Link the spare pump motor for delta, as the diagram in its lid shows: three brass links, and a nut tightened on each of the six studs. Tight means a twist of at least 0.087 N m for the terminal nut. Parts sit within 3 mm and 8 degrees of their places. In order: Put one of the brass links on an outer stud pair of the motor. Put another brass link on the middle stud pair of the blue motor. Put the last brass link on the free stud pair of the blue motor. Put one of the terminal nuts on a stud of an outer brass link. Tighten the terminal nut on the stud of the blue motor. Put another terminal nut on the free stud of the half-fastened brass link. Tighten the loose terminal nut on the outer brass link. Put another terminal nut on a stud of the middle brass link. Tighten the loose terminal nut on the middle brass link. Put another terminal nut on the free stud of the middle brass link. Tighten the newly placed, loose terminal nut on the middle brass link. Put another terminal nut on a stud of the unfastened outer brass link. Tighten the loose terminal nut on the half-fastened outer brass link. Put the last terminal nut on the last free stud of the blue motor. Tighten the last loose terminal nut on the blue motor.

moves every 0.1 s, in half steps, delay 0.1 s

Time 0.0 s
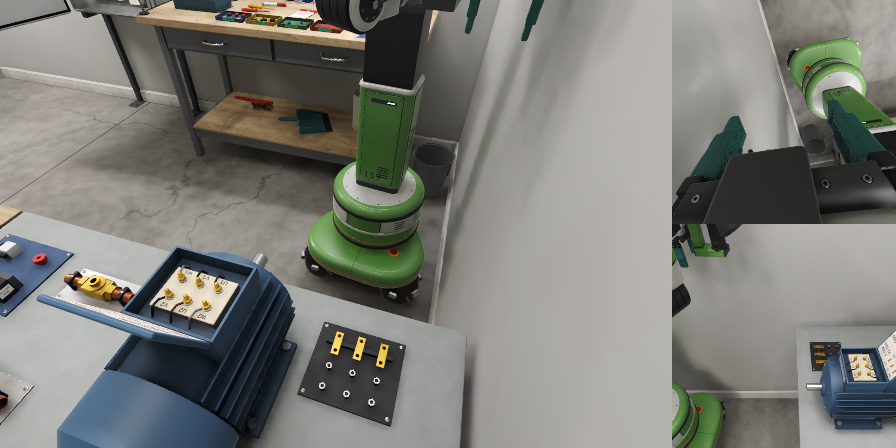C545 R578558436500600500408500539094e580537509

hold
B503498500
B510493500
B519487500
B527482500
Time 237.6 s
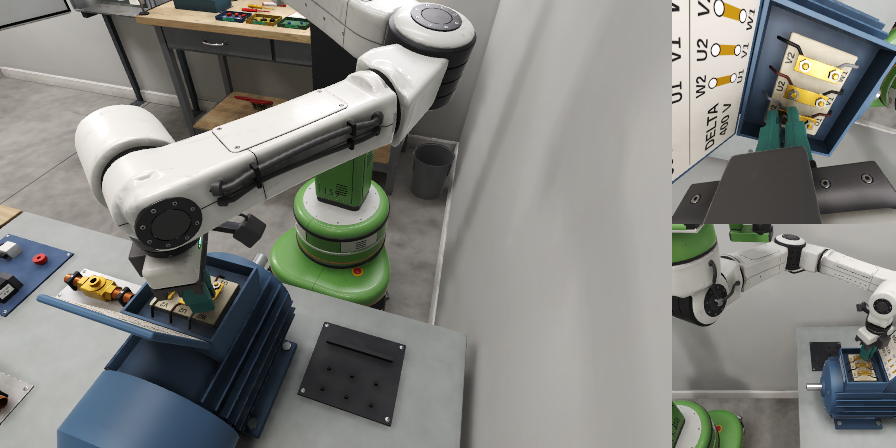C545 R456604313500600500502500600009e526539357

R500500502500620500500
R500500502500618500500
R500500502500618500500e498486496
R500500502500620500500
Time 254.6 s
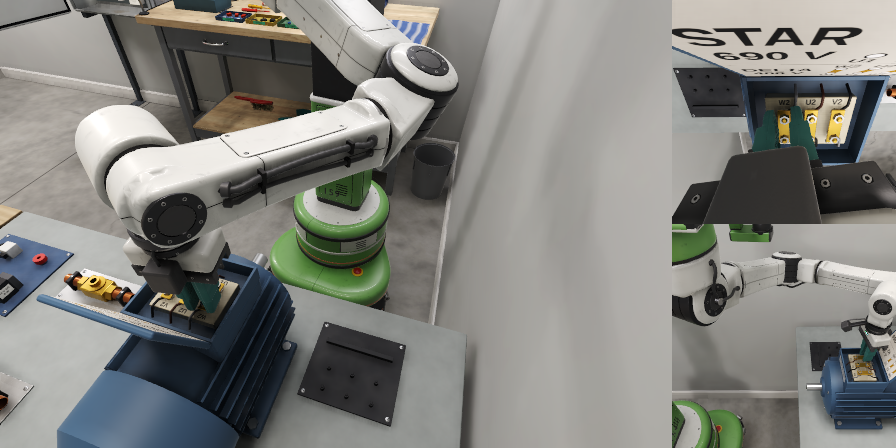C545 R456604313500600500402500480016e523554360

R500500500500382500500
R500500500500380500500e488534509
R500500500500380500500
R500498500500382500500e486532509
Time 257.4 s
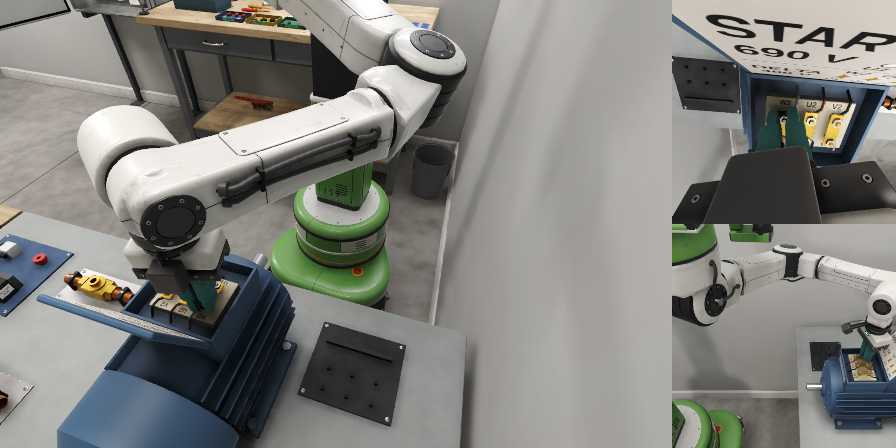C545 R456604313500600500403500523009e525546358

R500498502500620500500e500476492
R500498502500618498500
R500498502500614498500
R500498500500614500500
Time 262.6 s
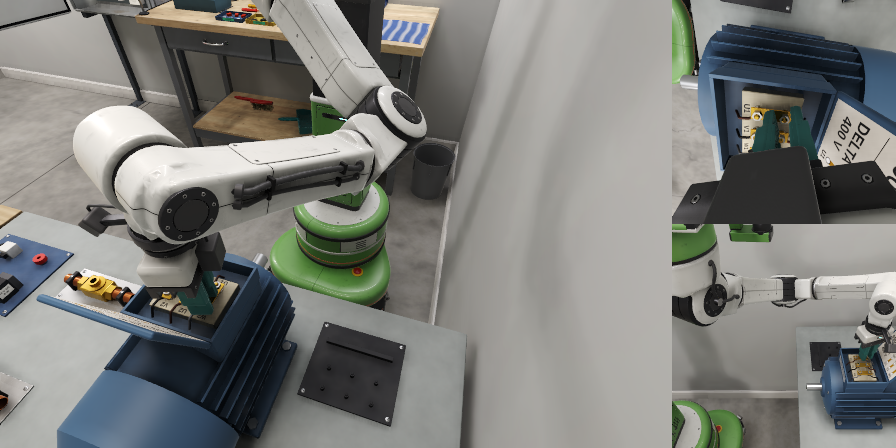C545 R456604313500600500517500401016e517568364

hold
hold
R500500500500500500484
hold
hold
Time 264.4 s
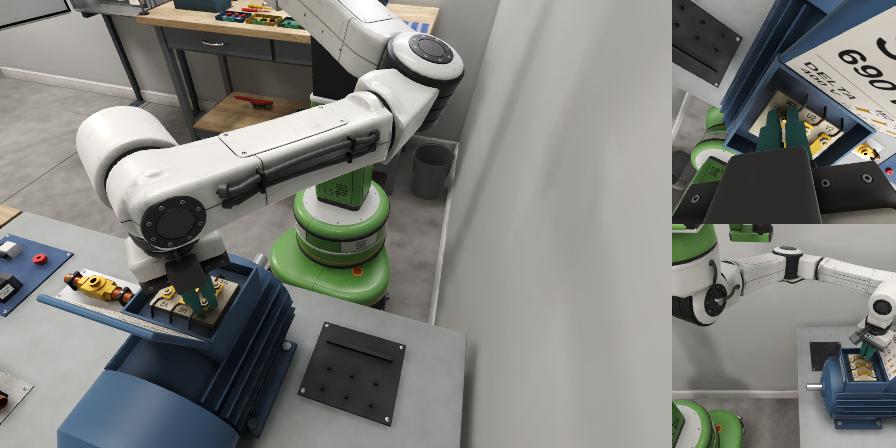C545 R456605314500600500402500482009e525546358

R500498500500614500500
R500498500500614500500
R500498500500614500500
R500498500500614500500
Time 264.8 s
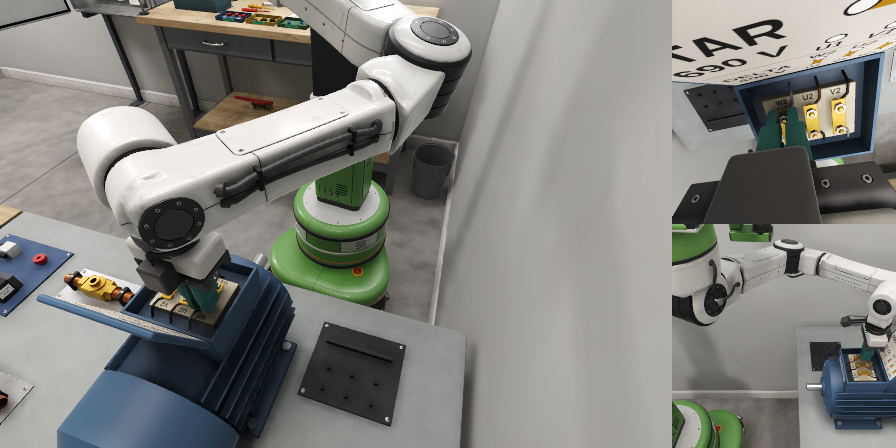C545 R456605314500600500421500561009e526542358

R500498500500614500500
R500498500500614500500
R500498500500614500500e502480496
R500498500500614500500
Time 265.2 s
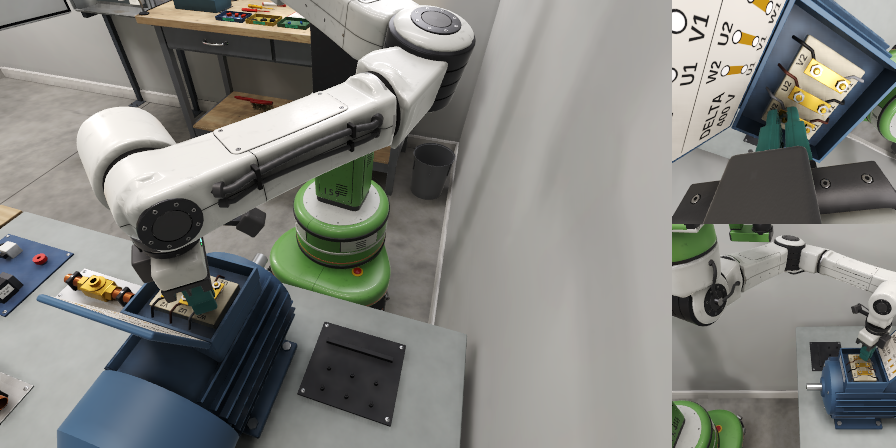C545 R456605313500600500482500598009e526539357

R500498500500614500500e502478496
R500498500500614500500
R500498500500610500500e500482496
R500498500500598500500
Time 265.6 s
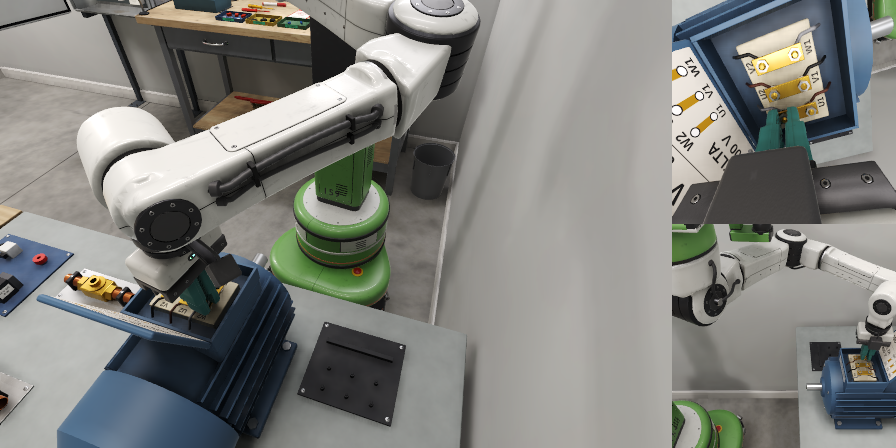C545 R456605313500600500561500579009e526535356

R500498502500582500500
R500498502500566500500
R500498502500550500500e500518504
R500498500500528500500
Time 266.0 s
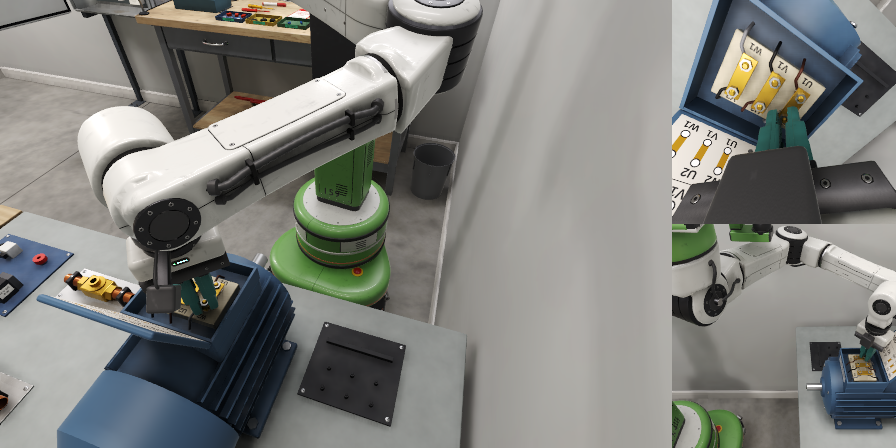C545 R456605313500600500594500535010e526536356

hold
hold
R500498500500500500510
R500498500500500500506
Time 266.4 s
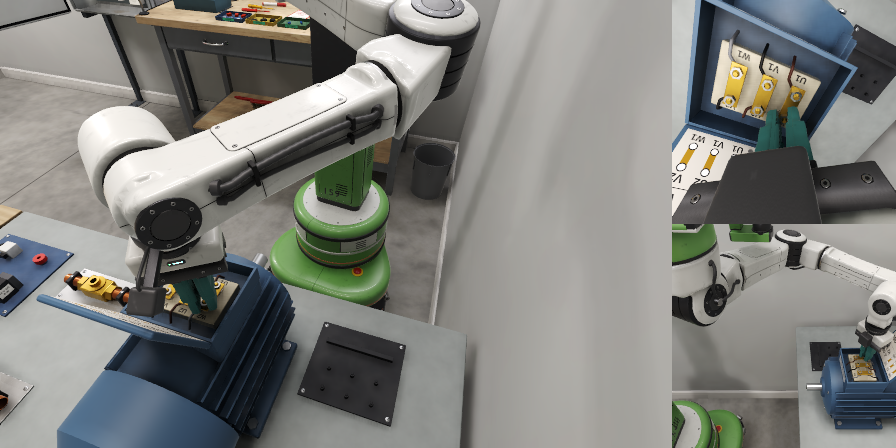C545 R456605313500600500596500528010e526537356

hold
hold
hold
R500494502500494500500
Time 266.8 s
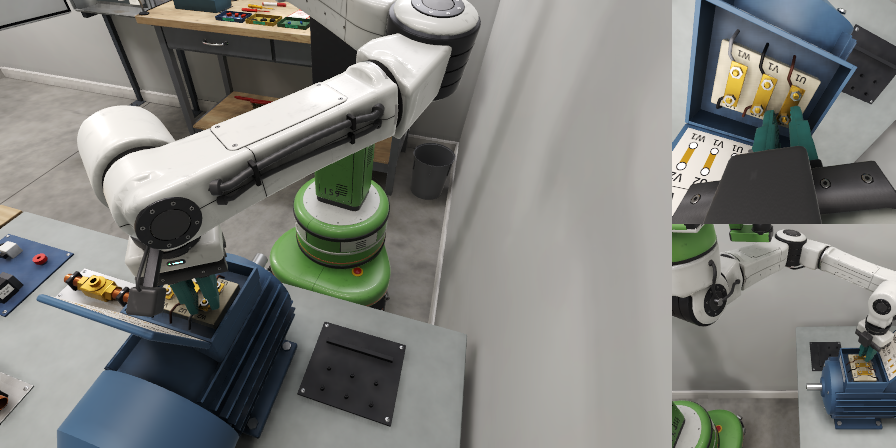C545 R456604313500600500596500528016e526537356

R500486502500484500500
R502482506500476500500
R505488512500474500500
R507494520500474500500
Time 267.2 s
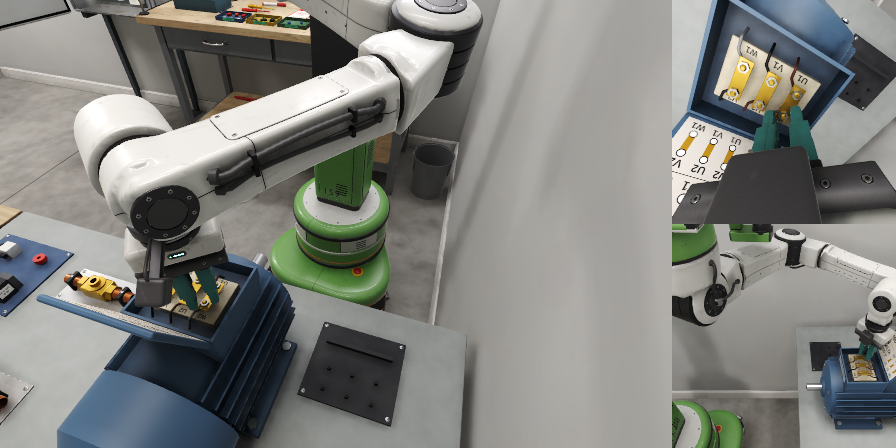C545 R457602315500600500590500544016e527536357

R508498528500476500500
R508498528500476500500
R507500524500476500500
R505504514502474500500
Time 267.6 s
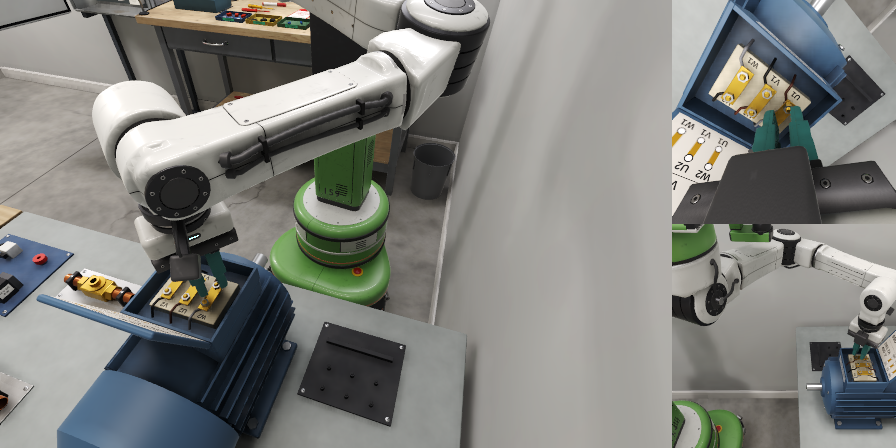C545 R458601320500600499582500558016e530537360

R500510506502474500500
R500512502500476500500
R500512500500476500500
R500508500500482500500
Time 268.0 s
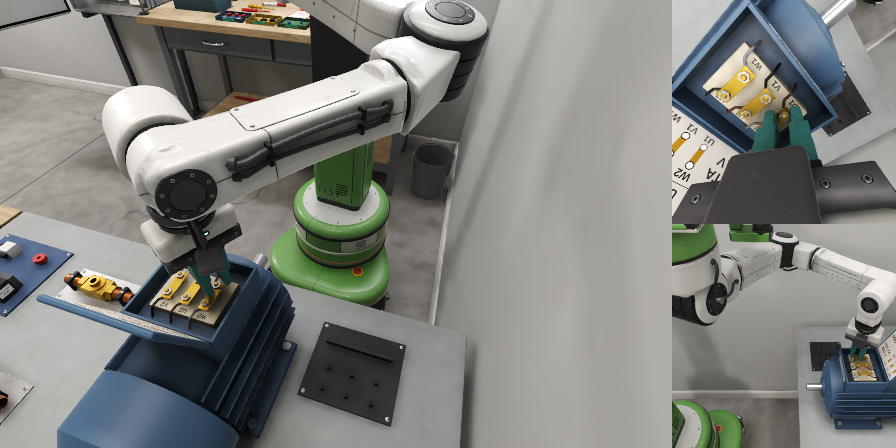C545 R458604321500600500568500573016e530540361

R500504500
R500500500500498500500
hold
R500500500500500500484
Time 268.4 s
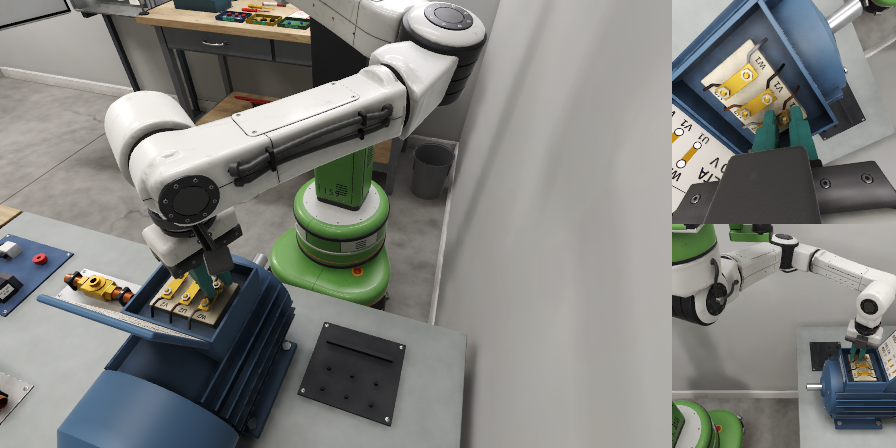C545 R458604321500600500567500574016e530541361

hold
hold
hold
hold
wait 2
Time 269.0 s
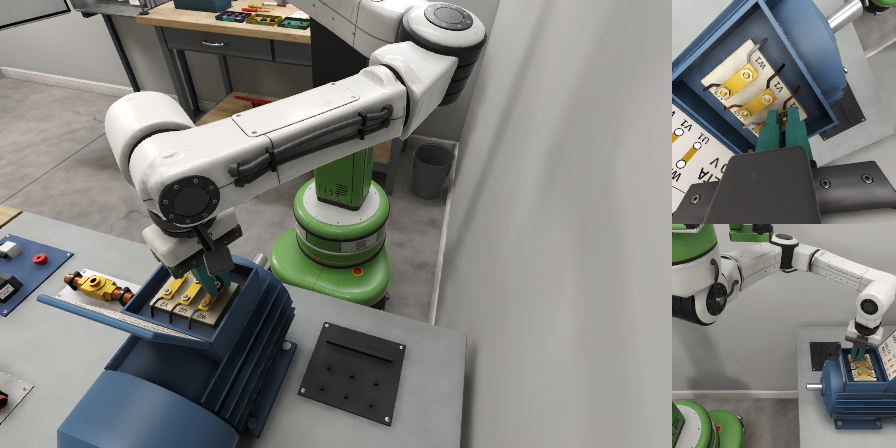C545 R458604321500600500567500574009e530541361

R500498500500522500500
R500498500500556500500e502482496
R500498500500568500500
R500498500500560500500
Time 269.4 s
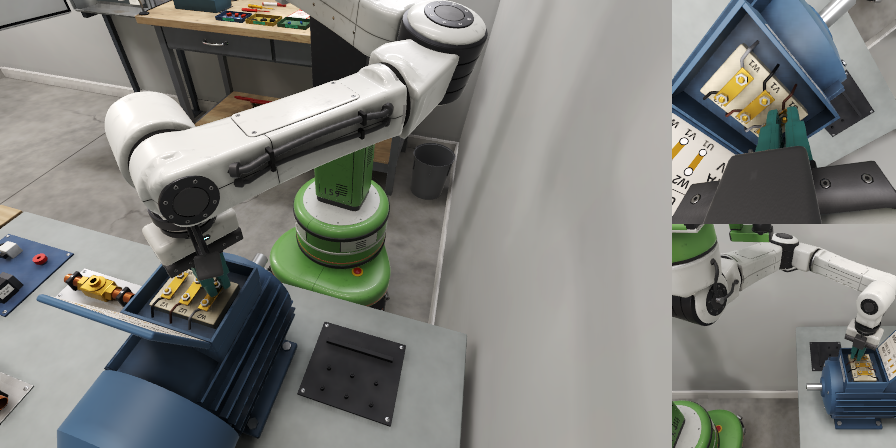C545 R458604321500600500583500555009e530538360

R500498500500540500500
hold
hold
R500498502500502500510
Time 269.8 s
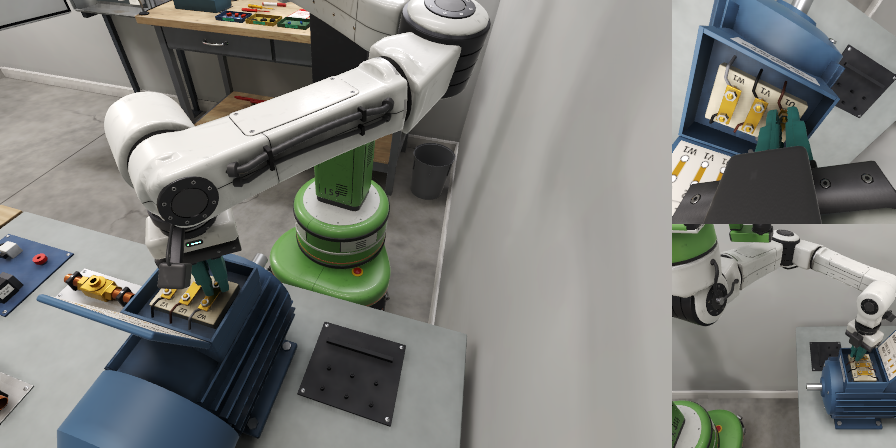C545 R458604320500600500594500535010e530538360

R500498502500502500508
hold
hold
hold
R500490500
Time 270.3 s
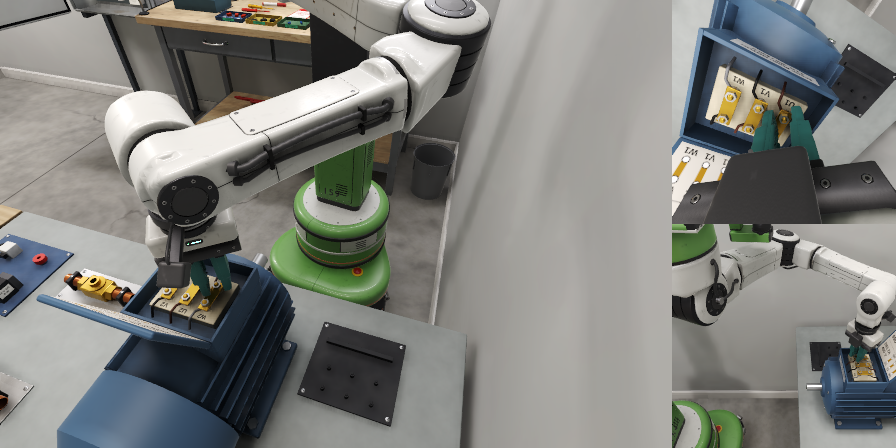C545 R458604321500600500594500534018e530538360

R500476500
R503454510
R508432528e519484515
R515418551e528498528
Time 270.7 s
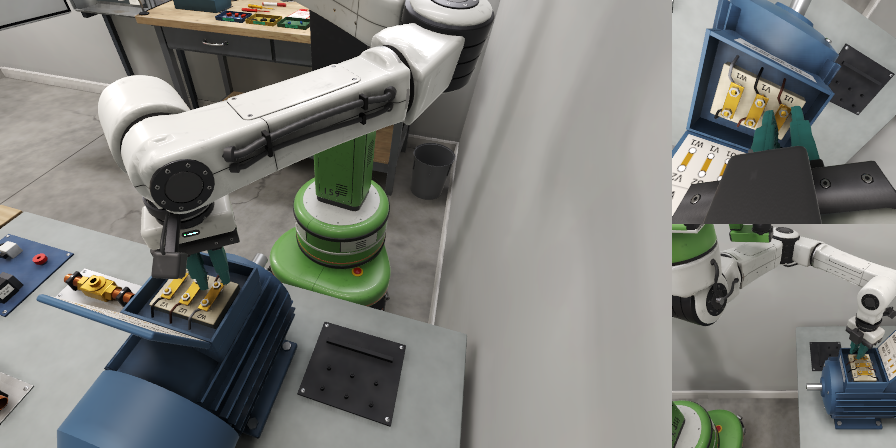C545 R459595323500600500594500534018e532534362

R522414575e536502540
R525424581e534498540
R524440575
R517456559e522496527
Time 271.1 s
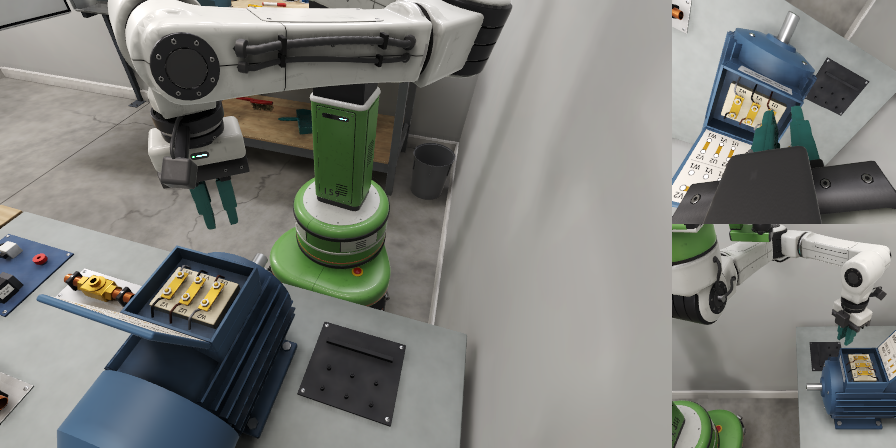C545 R463580337500600500594500534018e539534370

R512466541e513502517
R507478524e504502508
hold
hold
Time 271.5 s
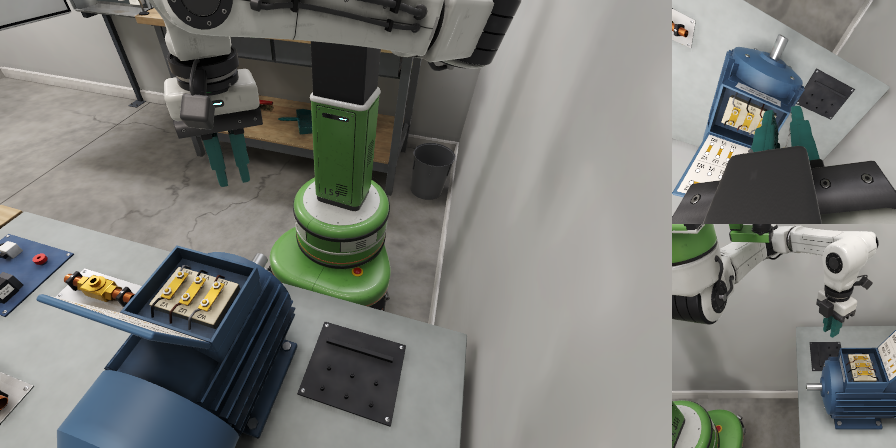C545 R466574344500600500594500534018e541534372

hold
hold
hold
hold
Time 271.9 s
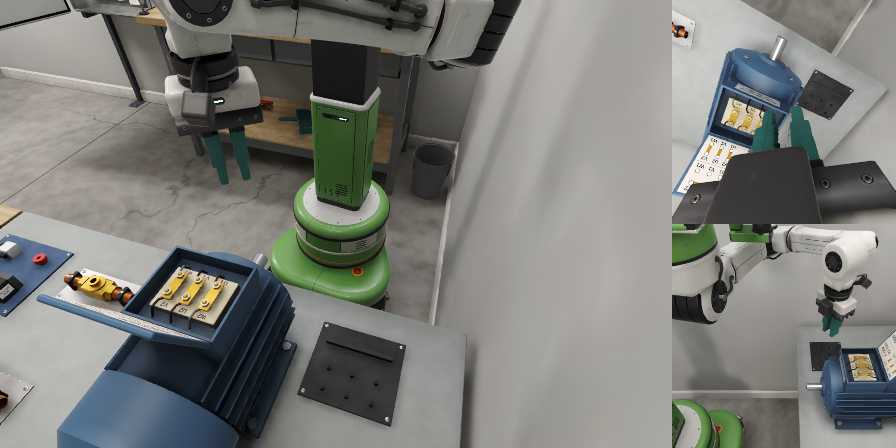C545 R466574344500600500594500534018e541534372

hold
hold
hold
hold
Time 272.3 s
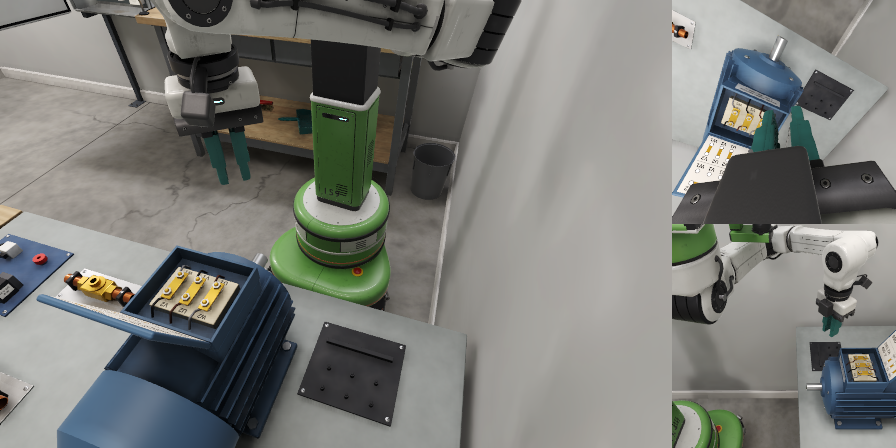C545 R466574344500600500594500534018e541534372

hold
hold
hold
hold
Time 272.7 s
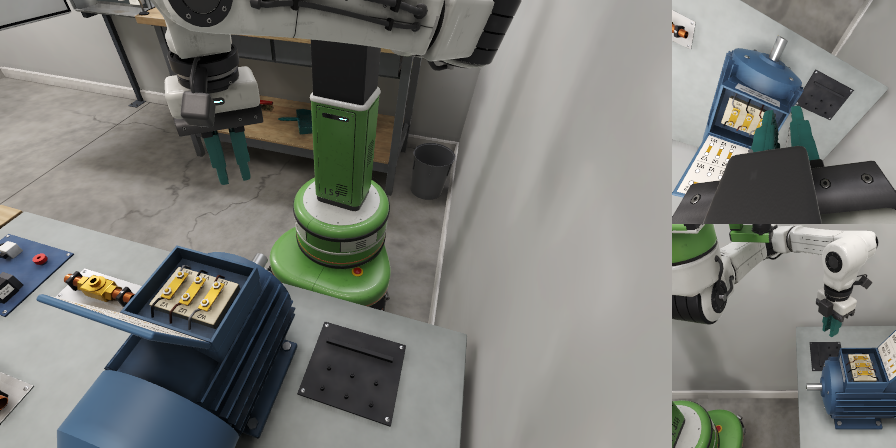C545 R466574344500600500594500534018e541534372

done
